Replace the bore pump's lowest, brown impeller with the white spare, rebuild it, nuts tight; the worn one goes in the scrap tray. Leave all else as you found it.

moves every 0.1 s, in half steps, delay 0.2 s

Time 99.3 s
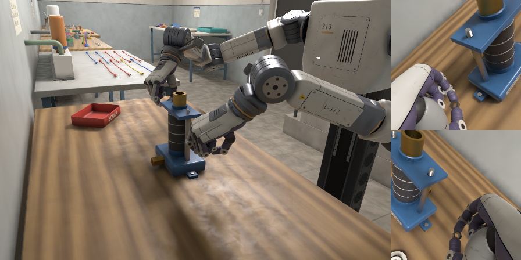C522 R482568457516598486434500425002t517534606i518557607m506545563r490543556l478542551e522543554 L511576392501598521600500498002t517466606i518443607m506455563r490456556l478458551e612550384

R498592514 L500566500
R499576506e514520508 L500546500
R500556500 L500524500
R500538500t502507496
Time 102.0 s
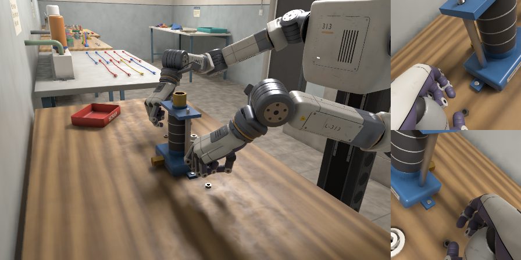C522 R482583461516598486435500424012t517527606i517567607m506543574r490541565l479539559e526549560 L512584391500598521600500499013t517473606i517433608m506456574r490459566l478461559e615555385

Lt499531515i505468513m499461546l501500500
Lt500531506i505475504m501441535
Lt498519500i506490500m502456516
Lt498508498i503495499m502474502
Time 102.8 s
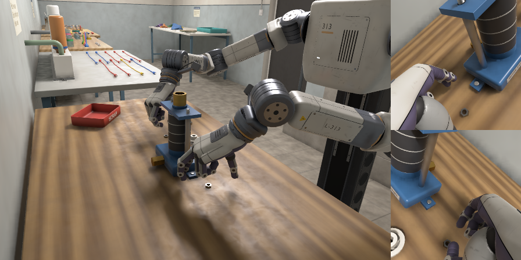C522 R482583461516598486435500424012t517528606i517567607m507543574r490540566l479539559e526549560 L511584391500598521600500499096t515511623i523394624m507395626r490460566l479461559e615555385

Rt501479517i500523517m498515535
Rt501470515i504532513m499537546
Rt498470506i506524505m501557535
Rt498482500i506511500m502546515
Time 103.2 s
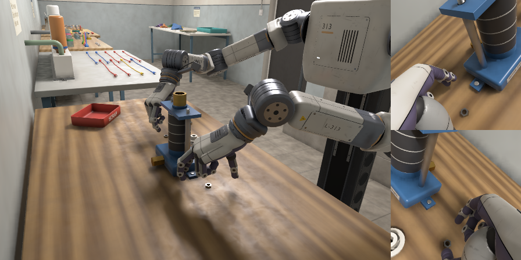C522 R482583461516598486435500424039t518513621i517585623m505550601r490540566l479539559e526549560 L511584391500598521600500499096t515512623i523394624m507394626r490460566l479461559e615555385

Rt497491499i503505499m501527502
hold
hold
R500474500t500513501i500490501m500492499 L500472500t500486502i500508501m500508500
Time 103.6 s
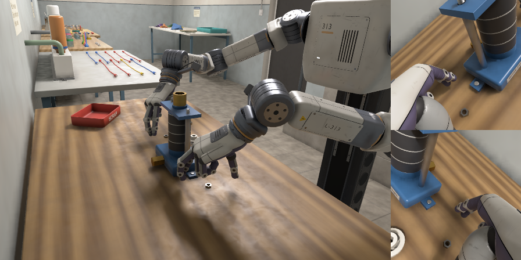C522 R482583461516598486435500424096t515488623i523605625m506604626r490540566l479539559e526549560 L511584391500598521600500499096t515512623i523394624m507394626r490460566l479461559e615555385

R498446499499496502500t500511501i500488501m500489500 L500444500t500482502i500512501m500511500
R493418497502488505500t500513500i500488500m500488500 L500412500t500484501i500513500m500511500e486460481
R490404493505480509500t500512500i500489500m500488500 L501400503t500489500i500511500m500512500
R488394488506474511500t500513500i500488500m500488500 L499388502t500488500i500512500m500512500
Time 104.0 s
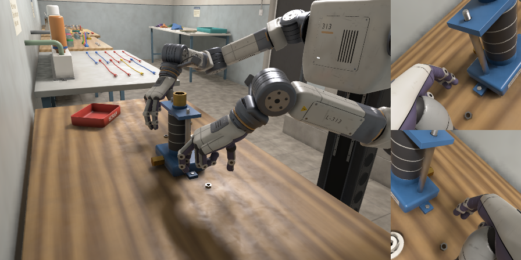C522 R481577461515598486436499423081t515499624i523594626m506597625r490540566l479539559e525547560 L511577391500598521600500499078t515498625i523405626m507403625r490460566l479461559e614553384

R488392488507470514500t500514500i500488500m500488500 L497388501t500492500i500512500m500512500
R486392487507468514500t500512500i500489500m500488500 L497386503t500495500i500510500m500511500
R486396487507468514500t500510500i500488500m500488500 L494390508498498499500t500497500i500505500m500505500
R488404488508470512500t500509500i500489500m500488500 L483402530494496499500t500500499i500501500m500501500
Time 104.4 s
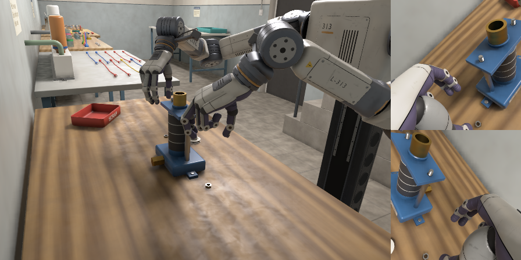C522 R479556460509599493451498413050t515515624i523579626m506581625r490540566l479539559e520539554 L511555392500598521600500499051t515485625i523420625m507418626r490460566l479461559e610544381

R489414491506474511500t500502500i500494500m500495500 L469422556489496500500t500494499i500503499m500503499r500500499
R490436493505480509500t500503500i500497500m500496500 L454454581483494499500t500499500i500502500m500502500r499500500
R493458497502486505500t500501500i500498500 L446482594481492498500t500494500i500504500m500505499r500500499l500500499
R496482498t500506499i500496499m500496499r500500499l500500499 L442498599481492498500t500502500i500499500m499500500r500500501l500500501
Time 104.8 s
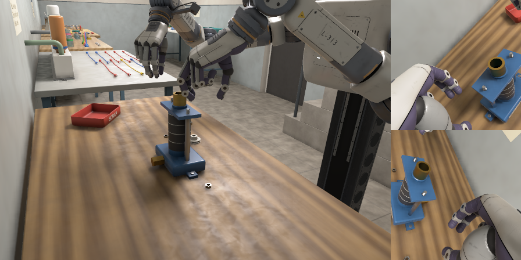C522 R476538458502600499469499405030t515523624i523568626m506569625r490540566l479539559e516528546 L507537399500599516600500501043t515482624i523425625m507423625r490460565l479461559e603533383

R498494499t500502499i500499499m500498499r499500500l500499500 L444506594480492500500m500499500
Rt500501500i500501500m501500500r500500501l500500501 L458530573485494500500
Rm500501501r500500501l500500501 L474552545491496501500
L489560519
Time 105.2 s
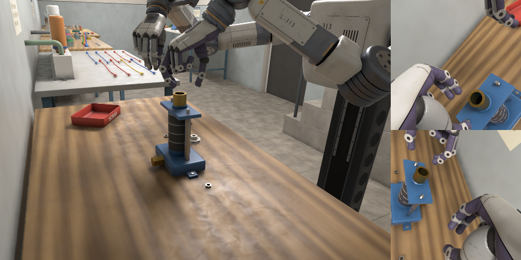C522 R475534457500600499473499404023t515527624i523565625m506566625r490540566l479539559e515525543 L496537417500600502600500507043t515482624i523425625m506424625r490460566l479461560e591527394

L496548505e507522499
L500528500
hold
hold
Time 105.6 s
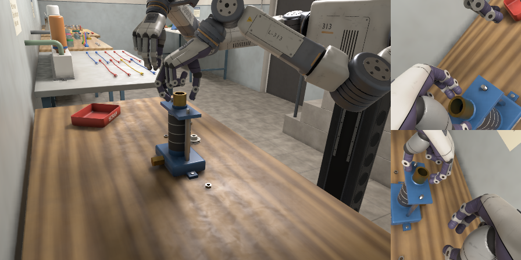C522 R475534457500600499473499404025t515527624i523567625m506567626r490540566l478539560e515525543 L494547421500600500600500508044t515483624i523424625m507424625r490460566l479461560e589531398

L500500500
hold
Lt500488500i500511500m500512500
hold
Lt500489500i500510500m500507500
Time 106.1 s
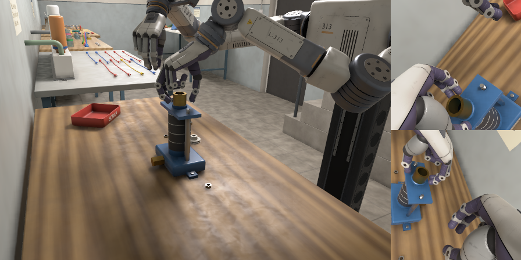C522 R475534457500600499473499404025t515527624i523567625m506567626r490540566l478539560e515525543 L494548421500600500600500508043t515483624i523425625m507424625r490460566l479461560e590532397

Lt500501500i500499500m500501500
Lt501491498i499504499m499505498r500500498l500500498
Lt502480494i499509497m499510496r500500497
Lt502474491i499514496m499514494r500500497l501500497
Lr500500497
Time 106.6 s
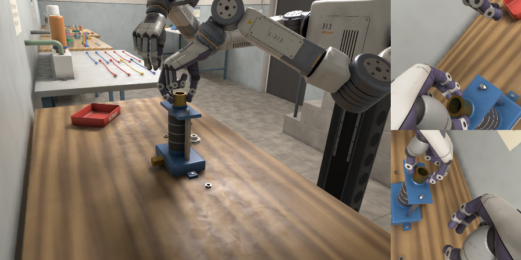C522 R475534457500600499473499404025t515527624i523567625m506567626r490540566l478539560e515525543 L494548421500600500600500508027t515474624i523432625m506433625r490460565l479461559e590532397

Lt502474491i498514496m500514495r500500497l501500498
Lr500500497l500500498
L500484500r500500497l500500498
L500456500r500500497l500500498
L504436480
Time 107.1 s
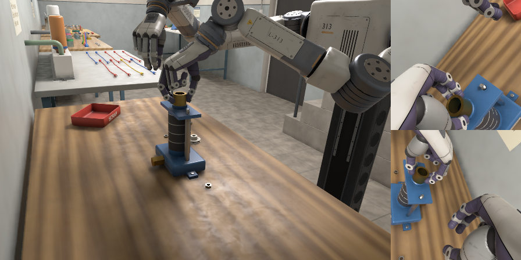C522 R475534457500600499473499404025t515527624i523567625m506567626r490540566l478539560e515525543 L494548421500600500600500508024t515473624i524434625m506434625r490460561l479460556e590532397

L510432446r500499498l500499498
L517452409
L521476391
L521500385r499499499l500499498
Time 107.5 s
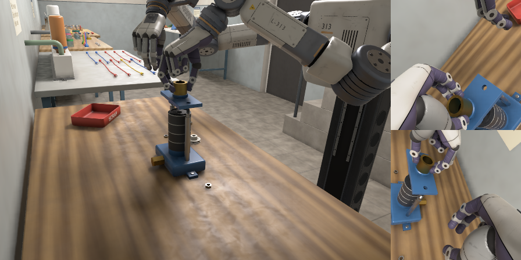C522 R475534458500600499473499404025t515527624i523567625m506567626r490540566l478539560e515525543 L495538417500600500600500508024t515473624i524434625m506434625r491460558l479460553e590526396

L521518387
L519542401
L516568418i498514496r500498499
L514588432
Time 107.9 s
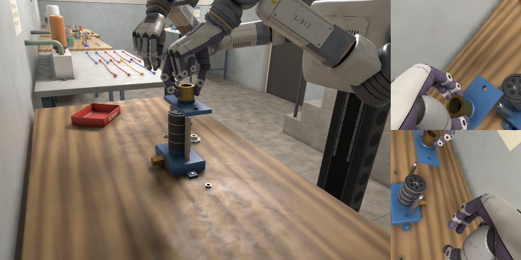C522 R475534457500600499473499404025t515527624i523567625m506567626r490540566l478539560e515525543 L498538395500600500600500508024t515473624i524434625m506434625r490459557l478459551e596526388

L512596442e533542484
L510600448e531542489
L509604454e526542496
L507602464e521542502
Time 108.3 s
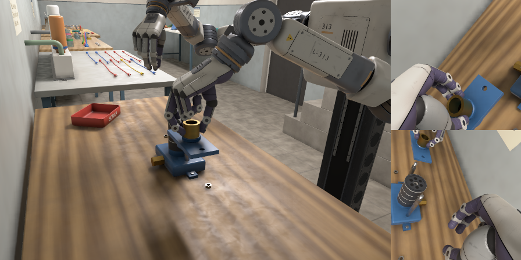C522 R475534457500600499473499404025t515527624i523567625m506567626r490540566l478539560e515525543 L501554380500600500600500508024t515473624i524434625m506434625r490457556l478459551e602533383

L505596478e517540507
L503580493e511534509
L502560501e508524508
L499534502
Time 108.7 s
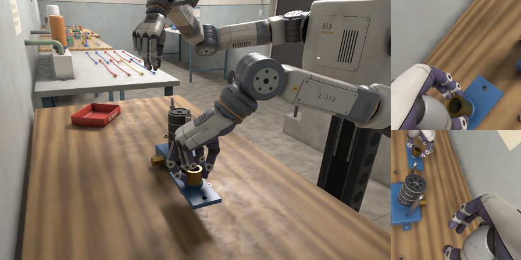C522 R475534457500600499473499404025t515527624i523567625m506567626r490540566l478539560e515525543 L503574372500600500600500508024t515473624i524434625m506434625r490457556l478459551e606542384

hold
R502500501 L500500500
hold
hold
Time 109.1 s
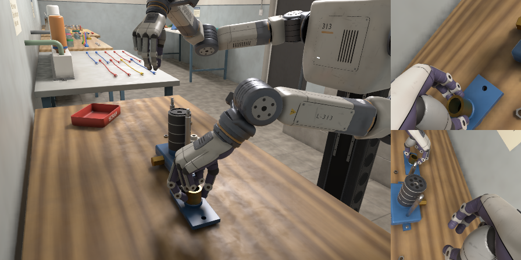C522 R475534457500600499473499404025t515527624i523567625m506567626r490540566l478539560e515525543 L503583372500600500600500508024t515473624i524434625m506434625r490457556l478459551e607545385

Lt502479494i498511497m500510496
L500498500t500493498i499504499m500504499
Lt500501500i500499500m500499500
L500492500t500503500i500497500m500497500
L501468503t500504500i500495500m500495500
L499442508500502500500t500515500i500484500m500483500r500502504l500501503
L497418523500506500500t500517500i500483500m500483500r500501503
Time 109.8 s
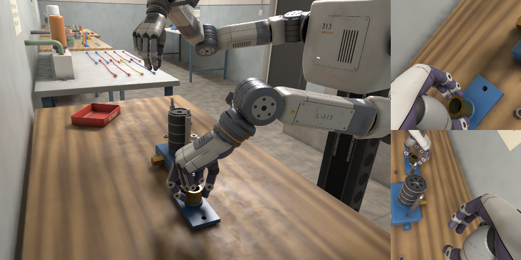C522 R475534457500600499473499404025t515527624i523567625m506567626r490540566l478539560e515525543 L503583372500600500600500508029t515476624i524432626m506432626r490457556l478459551e607545385

L493406536500510500500t500512500r500502507l501502506
L491398546500512500500l501501503
L491400551500514500500t500501500r500500504l500500502
L491404555500516500500i499500500r500500502l500500502
